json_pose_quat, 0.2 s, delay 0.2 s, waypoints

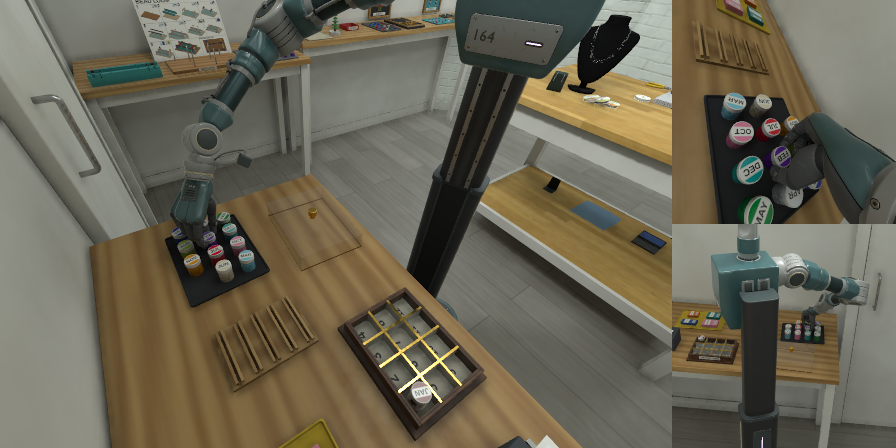R 467 -425 46, 0 0 -100, 92 39 0, 17, tips 15 24 125, 15 69 126, 6 44 74, -10 40 66, -22 39 59. Base. Camera 735 96 586, -61 -38 -69, -56 83 4
{"arm": {"position": [0.467, -0.425, 0.046], "rotation": [0.002, -0.551, -0.835, 0.000], "gripper": 0.017, "thumb": [0.015, 0.024, 0.125], "index": [0.015, 0.069, 0.126], "middle": [0.006, 0.044, 0.074], "ring": [-0.010, 0.040, 0.066], "little": [-0.022, 0.039, 0.059]}, "base": [0.000, 0.000, 0.000]}

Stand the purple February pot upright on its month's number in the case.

{"arm": {"position": [0.468, -0.416, 0.085], "rotation": [0.007, -0.551, -0.835, -0.003], "gripper": 0.001, "thumb": [0.016, 0.036, 0.122], "index": [0.016, 0.057, 0.123], "middle": [0.006, 0.044, 0.072], "ring": [-0.010, 0.040, 0.063], "little": [-0.021, 0.039, 0.056]}}
